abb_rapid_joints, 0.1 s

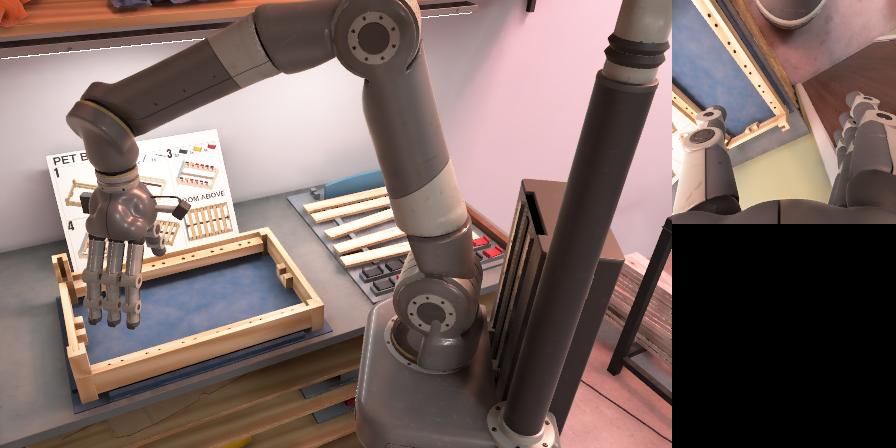R joints 11 12 10 106 -23 73 -110, 545 -14 308, 0 0 -100, 0 100 0, 152, tips 0 -92 176, 30 90 178, 0 90 178, -30 90 178. Torso joints 837. Base. Camera 140 712 919, 9 -84 -54, -99 -13 3
MoveAbsJ [10.5,12.2,10.2,105.7,-22.9,73.3,-109.9], vmax, fine, tool0;
g_MoveTo 152.3;
Set_thumb [0.0,-92.4,176.0];
Set_index [30.3,90.2,178.2];
Set_middle [0.0,90.2,178.2];
Set_ring [-30.3,90.2,178.2];
Set_torso [836.8];
Set_base [0.0,0.0,0.0];

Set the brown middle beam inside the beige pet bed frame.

MoveAbsJ [10.7,12.1,10.1,105.8,-22.8,73.3,-110.1], vmax, fine, tool0;
Set_middle [0.0,90.1,178.2];
Set_ring [-30.3,90.1,178.2];
Set_base [1.2,0.0,-2.2];
